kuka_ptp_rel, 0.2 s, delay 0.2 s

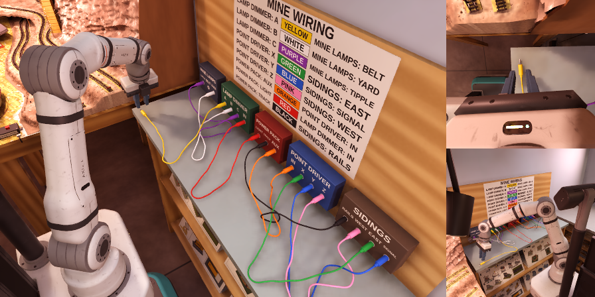R joints -49 16 101 13 54 -52, 382 427 56, -2 25 -97, 100 7 -1, 21. Torso joints 311. Camera 150 -527 727, 36 62 -69, 86 -52 -2

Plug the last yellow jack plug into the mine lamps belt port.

PTP_REL {A1 -0.01, A2 0.56, A3 0.91, A4 0.25, A5 -1.44, A6 -0.41}
